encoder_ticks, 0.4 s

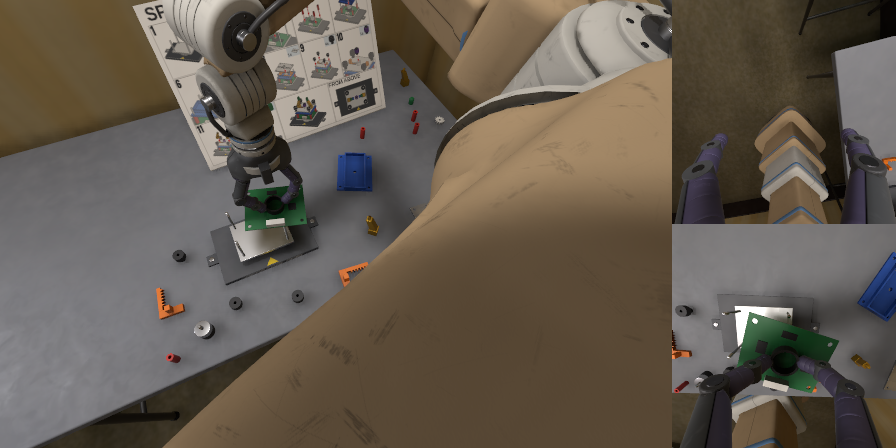R joints 102 35 -113 118 -72 0 -68, 335 -244 145, 0 0 -100, -50 -87 0, 28, tips 0 -22 145, 0 23 146. L joints 136 61 -137 126 -73 12 -73, 301 396 216, 0 0 -100, 75 -66 0, 126, tips 0 75 146, 0 -74 147. Torso joints 513. Base. Head -54 60. Camera 60 -53 616, 29 -41 -87, -81 -59 0
3210,2446,767,3395,1233,2051,1269,28,0,-22,145,0,23,146,3591,2742,486,3481,1216,2185,1219,126,0,75,146,0,-74,147,513,0,0,2048,1433,2730

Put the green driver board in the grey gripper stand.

3180,2361,763,3321,1258,2048,1096,13,0,3,135,0,-13,129,3590,2742,486,3481,1217,2186,1220,126,0,75,146,0,-74,147,514,0,0,2048,1435,2729
